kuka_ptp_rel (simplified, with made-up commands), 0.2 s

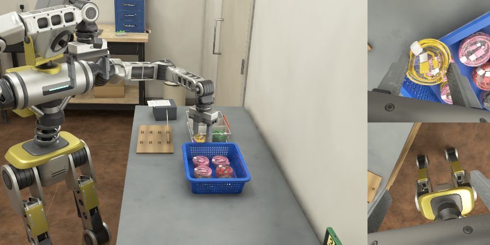R joints 140 11 -90 93 -40 97 -95, 278 22 419, 0 0 -100, 0 -100 0, 110. L joints 39 80 -39 98 -97 92 -72, 386 463 109, 0 0 -100, 100 7 0, 52. Torso joints 448. Base. Camera 1290 -627 805, -62 67 -41, 72 69 4

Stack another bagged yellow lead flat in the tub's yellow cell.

L: PTP_REL {A1 -5.84, A2 11.03, A3 -1.84, A4 1.52, A5 7.38, A6 -9.12, A7 -5.32}
L: GRIP(52.0)
